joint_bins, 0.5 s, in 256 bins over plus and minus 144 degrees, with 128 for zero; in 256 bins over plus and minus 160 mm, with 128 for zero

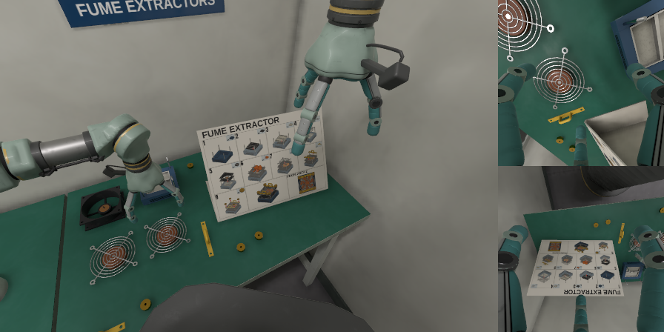R joints 117 20 -85 92 -109 128 121, 449 -56 433, 0 0 -100, 0 100 0, 142, tips 0 -82 147, 71 41 147, -71 41 147. L joints 76 61 -86 108 -133 103 51, 455 347 119, 1 4 -100, 81 58 3, 129, tips 0 73 146, 62 -36 147, -63 -36 147. Torso joints 391. Base. Head 9 44. Camera 107 15 649, 71 12 -70, 16 -99 0

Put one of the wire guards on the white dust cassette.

128 128 128 128 128 128 128 255 128 128 128 128 128 128 128 128 128 123 128 128 132 126 124 134 233 128 128 128 128 128 128 128 128 128 128 128 128 128 128 128
